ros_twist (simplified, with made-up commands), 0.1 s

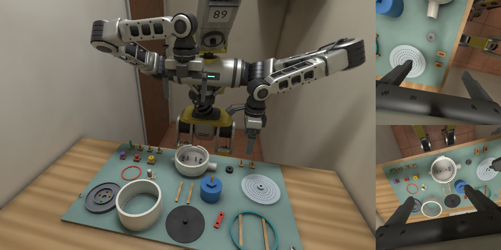R 338 -45 326, 0 0 -100, 0 100 0, 110. L 294 190 143, 0 0 -100, -100 1 0, 110. Base. Camera 915 73 583, -83 -15 -53, -19 98 1

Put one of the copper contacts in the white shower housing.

right_twist: {linear: {x: 0.030, y: -0.058, z: -0.042}, angular: {x: 0.00, y: 0.00, z: -0.17}}
right_gripper: {position: 0.105}
left_twist: {linear: {x: -0.007, y: -0.005, z: -0.051}, angular: {x: 0.00, y: 0.00, z: 0.00}}
left_gripper: {position: 0.091}
cmd_vel: {linear: {x: 0.000, y: 0.000}, angular: {z: 0.00}}
